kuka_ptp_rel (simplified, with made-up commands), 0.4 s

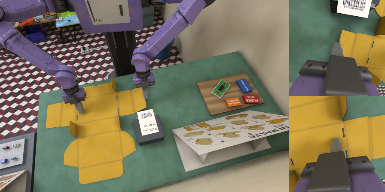R joints 114 42 44 112 -99 -53 87, 538 -184 20, 43 4 -90, 12 -99 1, 0. L joints 126 32 39 121 -91 -59 112, 497 157 54, 42 6 -91, 12 -99 -1, 0. Torso joints 698. Camera 873 140 779, -46 1 -89, 6 100 -2

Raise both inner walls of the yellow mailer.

R: PTP_REL {A1 0.00, A2 -0.11, A3 0.05, A4 -0.13, A5 0.19, A6 -0.03, A7 -0.10}
L: PTP_REL {A1 0.71, A2 -5.59, A3 4.46, A4 -3.27, A5 7.37, A6 -2.39, A7 0.24}
